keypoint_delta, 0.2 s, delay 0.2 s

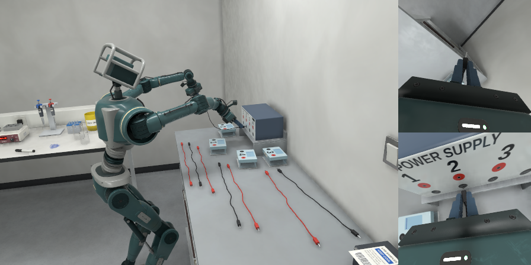R 210 646 1848, 70 71 9, 13 0 -99, 11. L -44 571 2198, 25 95 20, 72 -32 62, 11. Base. Camera 765, -2 34 94, 100 6 0

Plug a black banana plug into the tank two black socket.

R511500502501500489498500510 L501501500492502494507496507 B500500500
